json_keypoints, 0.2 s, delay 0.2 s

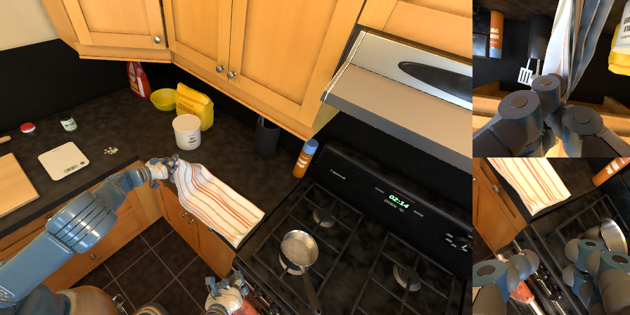R 465 -202 1076, 77 28 -57, 61 -59 53, 24, tips 0 -24 116, 15 23 118, -15 23 118. L 609 252 1165, 98 -5 -21, 1 98 -20, 0, tips 0 -2 112, 24 4 113, -23 -1 115. Camera 296 -293 1870, 53 41 -74, 67 -74 8
{"right": {"points": [373.0, -235.1, 1145.2, 452.1, -188.6, 1064.9, 478.7, -214.6, 1087.9], "thumb": [0.0, -23.6, 116.0], "index": [15.2, 22.5, 117.6], "middle": [-15.1, 22.9, 117.6]}, "left": {"points": [491.7, 258.0, 1190.2, 608.8, 261.8, 1162.6, 608.7, 242.2, 1166.5], "thumb": [0.0, -1.6, 112.2], "index": [24.1, 3.8, 112.5], "middle": [-23.2, -0.6, 115.4]}}

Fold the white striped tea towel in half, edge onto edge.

{"right": {"points": [372.9, -235.1, 1145.2, 452.0, -188.5, 1064.9, 478.6, -214.6, 1088.0], "index": [14.5, 23.1, 117.3], "middle": [-15.2, 22.8, 117.6]}, "left": {"points": [491.2, 220.8, 1203.7, 610.3, 221.4, 1185.8, 608.8, 201.4, 1186.4], "thumb": [0.0, -14.2, 101.0], "index": [15.3, 10.2, 108.1], "middle": [-15.6, 10.7, 107.7]}}
